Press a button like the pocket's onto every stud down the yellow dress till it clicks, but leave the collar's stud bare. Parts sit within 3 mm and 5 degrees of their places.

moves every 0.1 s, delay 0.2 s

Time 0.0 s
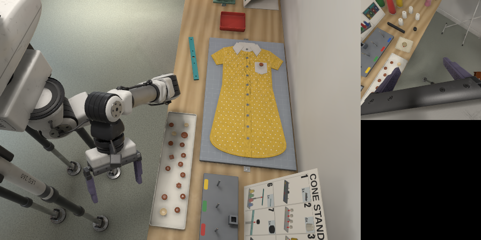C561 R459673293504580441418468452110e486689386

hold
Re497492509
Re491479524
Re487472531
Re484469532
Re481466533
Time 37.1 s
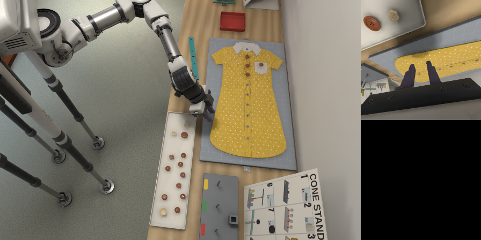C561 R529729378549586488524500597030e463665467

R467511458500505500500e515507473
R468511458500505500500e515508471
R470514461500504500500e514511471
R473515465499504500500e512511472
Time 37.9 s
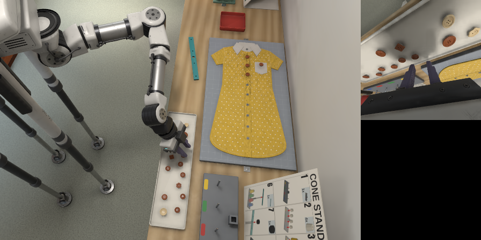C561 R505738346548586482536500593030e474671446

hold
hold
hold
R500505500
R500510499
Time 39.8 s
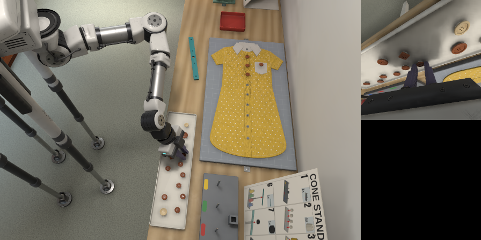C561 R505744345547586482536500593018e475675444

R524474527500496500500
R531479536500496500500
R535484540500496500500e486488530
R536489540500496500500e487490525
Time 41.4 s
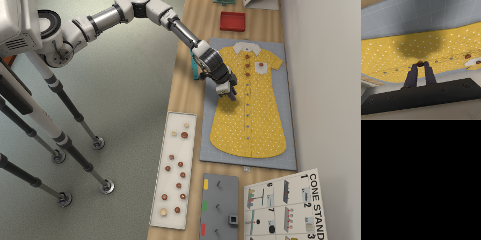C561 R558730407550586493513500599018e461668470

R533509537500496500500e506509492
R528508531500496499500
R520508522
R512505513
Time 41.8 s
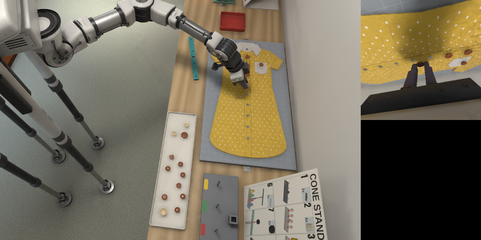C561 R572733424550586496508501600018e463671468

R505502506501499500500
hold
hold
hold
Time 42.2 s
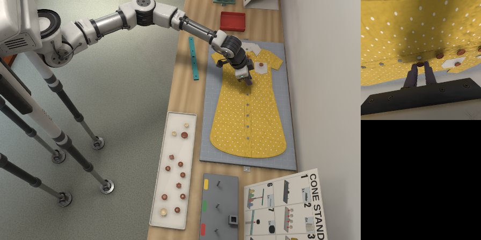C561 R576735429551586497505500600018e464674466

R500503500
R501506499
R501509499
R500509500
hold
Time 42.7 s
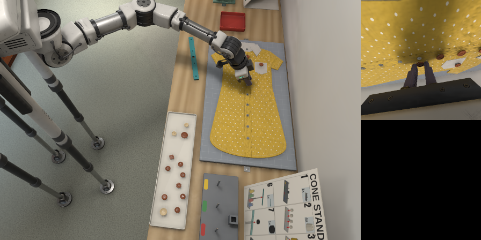C561 R576736429551586497505500600018e464675466

hold
hold
R500504499
R500507499
R500507500
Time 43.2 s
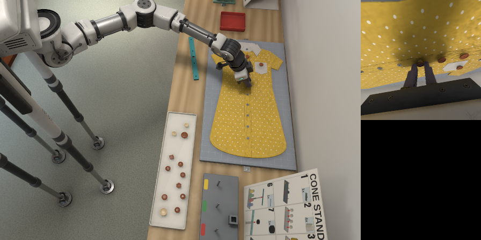C561 R576738429551586497505500600018e464676466

hold
R500502500
R500499500
R500498500
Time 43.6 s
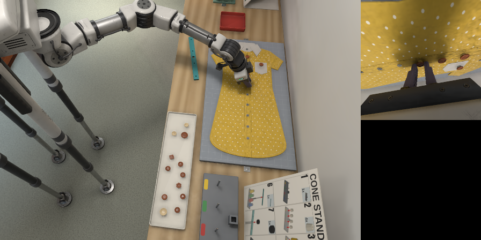C561 R576739429551586497505500600018e464676466

hold
hold
R500498500500500500512
hold
hold
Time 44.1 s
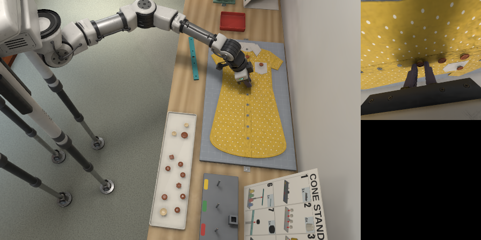C561 R576739429550586497505500600018e464676465

hold
hold
hold
R497496496500501500500e500494501
R492486490500502500500e498488504
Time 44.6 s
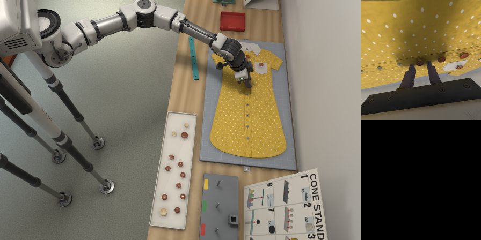C561 R576738429551586497505500600030e464676465

R484480480500504500500e496486507
R474482470500505500500e493486511
R469486463500506500500e494489509
R467489460500506500500e496491506
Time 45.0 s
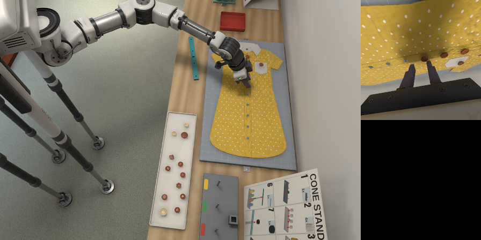C561 R573733424551586496508500600030e463672467

R466492459500506500500e497492503
R465495458500506500500e498493502
R465498458499506501500e502495497
R467496458499506501500e502494497
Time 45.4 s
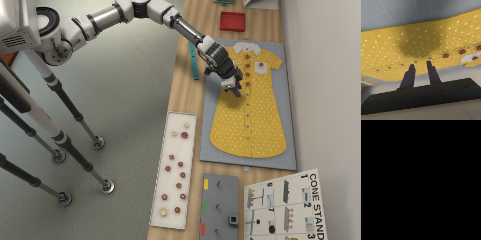C561 R559728408551586492517499599030e461667470

R466500458500506500500e505497493
R466500458500506500500e507498490
R465502459500506501500e507499490
R465502459500506501500e509499486
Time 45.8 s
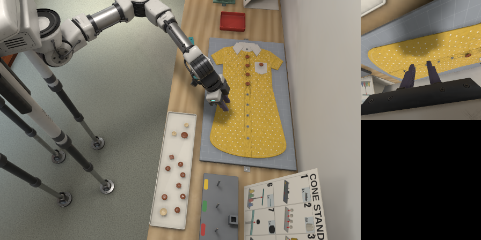C561 R545727390550586487525500597030e462665469

R466504459500506500500e510499484
R466505458500506500500
R466505459500506500500
R466507459500506500500e512505479
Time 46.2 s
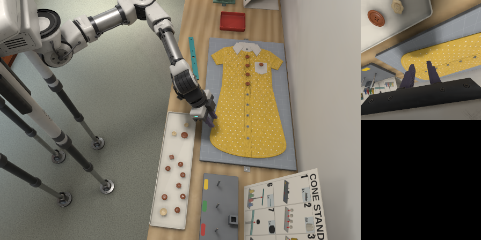C561 R530728372548586483534500594030e466665463

R467509460500506500500e513505474
R467511460500506500500e512506473
R468513461500506500500e512509472
R470516464500506500500e511510472
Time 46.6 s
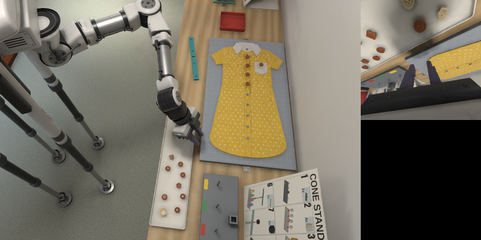C561 R516731354547586479542500591030e471667454

R476514471500505500500
R482515480500504501500
R490509488
R496505495
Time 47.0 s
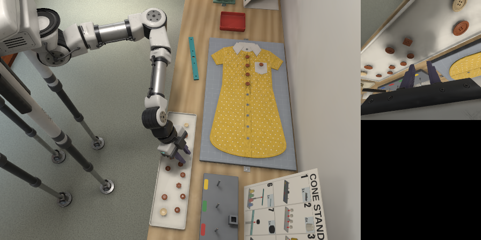C561 R504737339545586475549499587030e476671442

hold
hold
R500505500
R500510500
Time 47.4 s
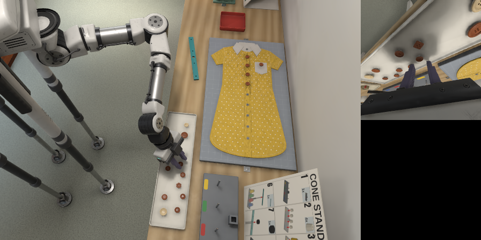C561 R502740336544586474550500586030e476673439

R500511500
R500508500
hold
R500502500
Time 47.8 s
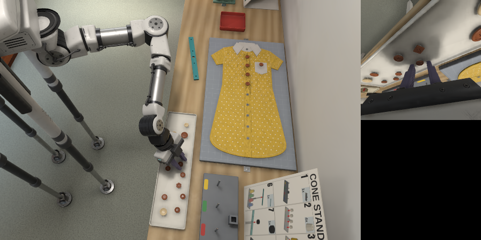C561 R502743336544586474550500586030e476675439

hold
R500500500
R500500500500500499470
hold
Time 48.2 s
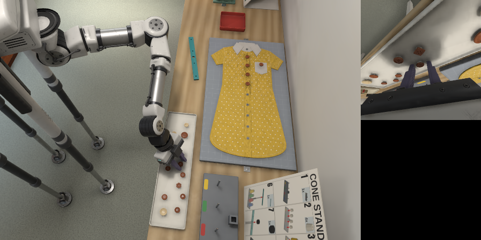C561 R502744336544586474550500586030e476676439

R500500500
hold
hold
hold
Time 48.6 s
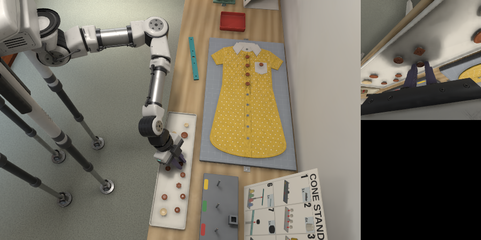C561 R501744336545586474550500586019e476676439

R501498501
R504488504500499500500e499491505
R509478510500497500500e499484509
R519474520500496500500e496482517
R528477530500495501500
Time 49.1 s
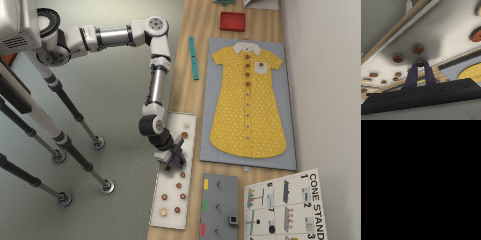C561 R502742336545586474550500587018e476675440

R535480537500494501500
R536487538500494500500e489490527
R537491538500494499500e489491524
R537494539500494500500e489495523
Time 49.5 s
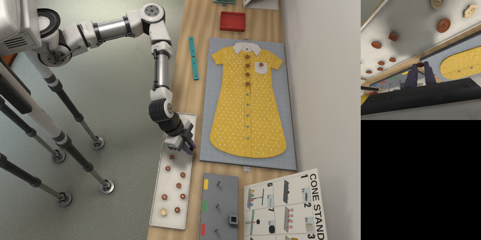C561 R511733346546586477545500590018e473669449

R537496540500494500500e489499522
R537497540500494500500e490497518
R537499539500494500500e491499515
R538499539500494499500e493503512
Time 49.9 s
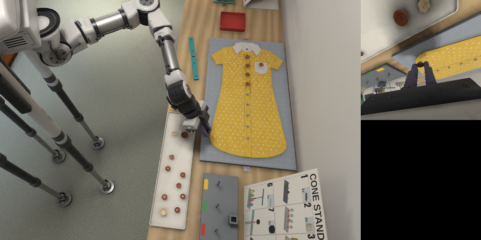C561 R528729365548586482536500593018e468666459

R537500539500494499500e494502510
R537502540500494500500e495502508
R537504540500494500500e497505505
R538504540500494500500e499506502
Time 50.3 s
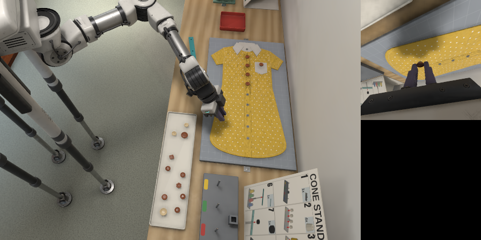C561 R544728382549586486527500596018e465666464

R537506539500494499500e500508501
R536506538500495499500e502508499
R534507536500495500500e504506495
R531509533500495500500
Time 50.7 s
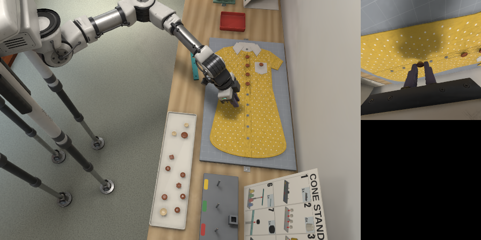C561 R560731399550586490519500598018e464669466

R524508526501496499500
R516507518501497499500
R508504508
hold
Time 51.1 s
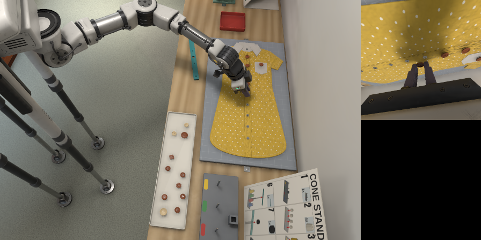C561 R572734413551586493512500599018e466672463

hold
hold
R500503500
R501507500
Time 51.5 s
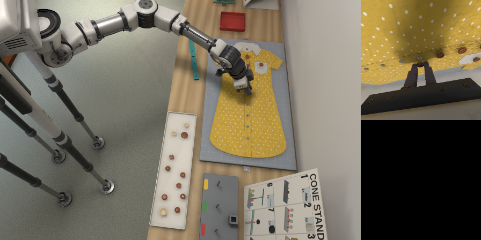C561 R574735415551586495511500599018e466674463

R501509500
R500508500
R499505500
hold
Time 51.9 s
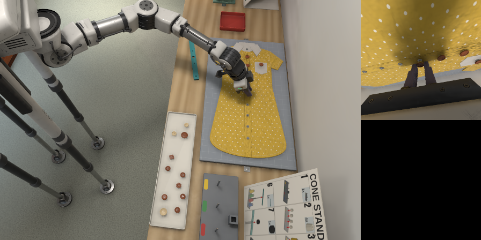C561 R575738415551586495511500599018e466675462

hold
R500500500
R500501500
R500504500
R500506500
R500507500
hold
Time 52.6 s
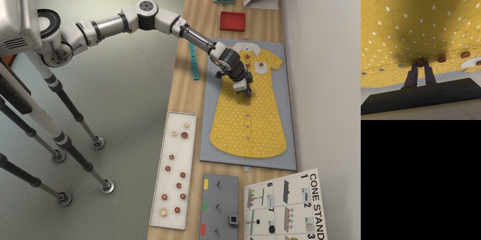C561 R574739415551586495511500599018e466676462

R500502500
R500499500e502495498
R500498500500500501500
hold
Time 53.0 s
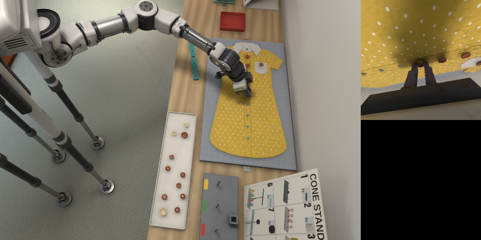C561 R574739415552585494511500599018e466676462

hold
R500498500500500500512
hold
hold
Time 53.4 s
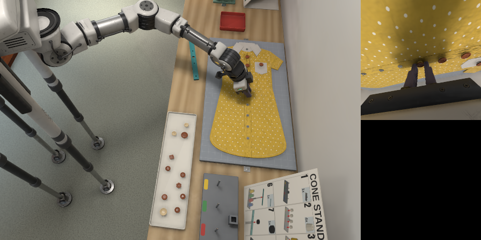C561 R574739415551586494511500599018e467675462

hold
R499499499
R494491494500501500500
R487482488500503500500
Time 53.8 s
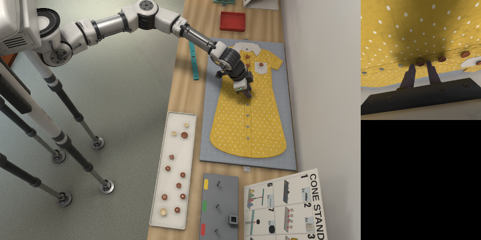C561 R574738415551586494511500599030e467675462

R476480478500505500500
R467483468500506500500e494486510
R463488464500506501500e495486507
R462491463500506501500e497488504
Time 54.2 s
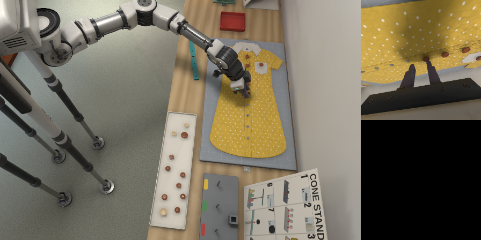C561 R569732410551586492515500599030e465672465

R461494463500506501500e497493504
R461495463500506500500e499493501
R461498462500506500500e501494498
R461500462500506501500e503496495
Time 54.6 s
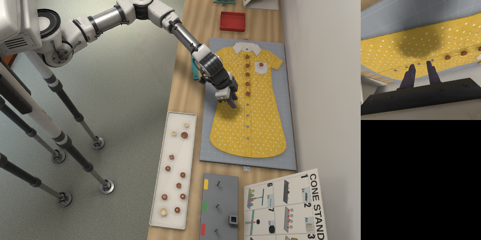C561 R553728394550586488524500597030e463667467

R461499462500506501500e504496494
R461500462500506501500e506499491
R461501462500506501500e507501490
R461503463500506500500e508500487
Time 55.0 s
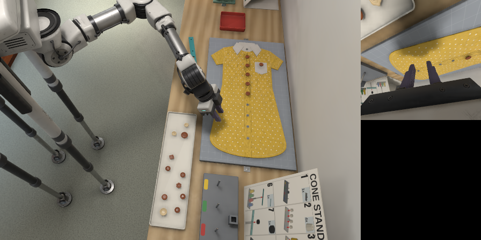C561 R537727378549586484532500595030e464665465

R461504463500507500500e509502485
R462505463500507500500e510503482
R462506463500506501500e512504476
R461509463500506501500e512504475
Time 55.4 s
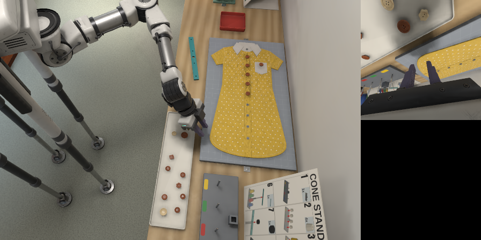C561 R522728364547586480539500592030e468665460

R461510463500506500500e512505473
R462512464500506500500e512508469
R465513466500506501500e511511470
R469515470500505500500e509511472
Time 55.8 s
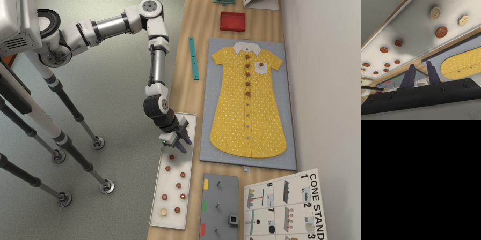C561 R504732346545586476548500587030e473667449

R476516478500504500500
R485511485500503500500
R493506493
R498503498
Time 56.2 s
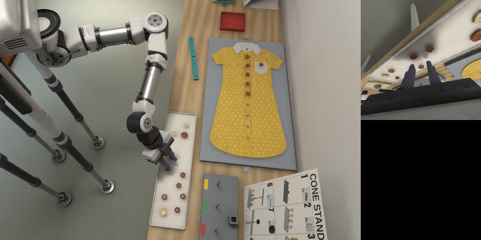C561 R491738333543586472555500584030e477671437

R500501500
hold
R500501500
R500505500
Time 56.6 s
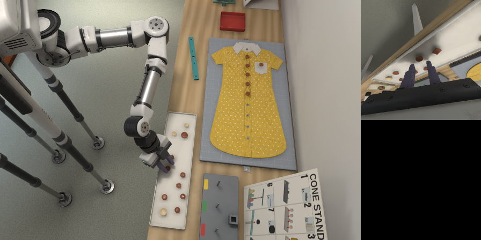C561 R489739331542586472556500583030e477673435

R500510500
R500511500
R500508500
R500504500
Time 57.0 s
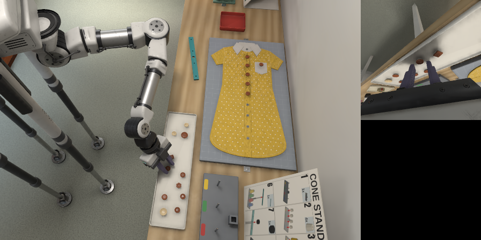C561 R489742331542586472556500583030e477674435

R500502500
hold
hold
R500500500500500500470
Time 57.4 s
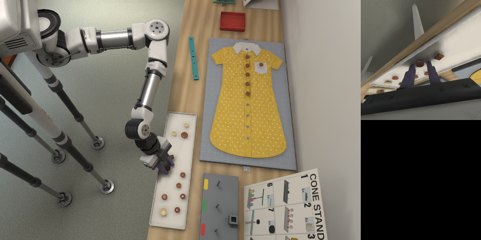C561 R489744331542586472556500583030e477676435

hold
hold
hold
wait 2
R500498500
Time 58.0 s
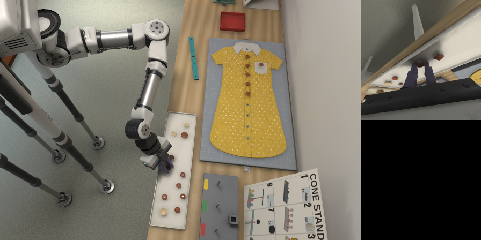C561 R489744331542586472556500583018e477676435

R504488504500499500500e499489504
R511478509500497500500e499483510
R523474518500495500500e496482520
R533477527500495500500
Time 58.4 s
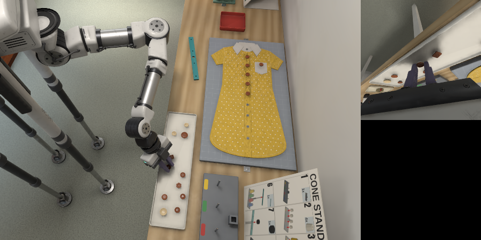C561 R491740332542586472555500584018e477674436

R540480532500494500500e490485530
R540488534500494500500e490490527
R542490534500494500500e490494525
R543492534500494500500e490495524
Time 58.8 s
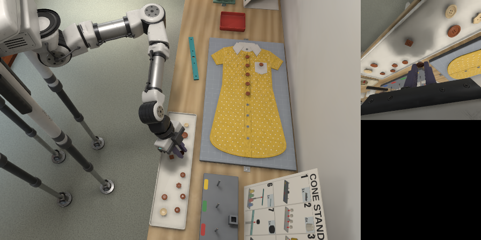C561 R504732344544586476548500588018e474668446

R542497535500494500500e491500519
R543497535500494500500e491497518
R543499535500494500500e493499513
R542500535500494499500e494501511
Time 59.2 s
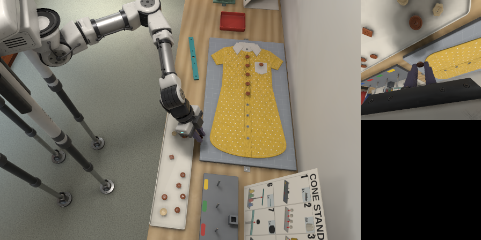C561 R522729359546586480540500592018e470666455

R542501535500494499500e496503508
R542502535500494500500e497505506
R542503535500494500500e498506504
R542504535500494500500e500505500
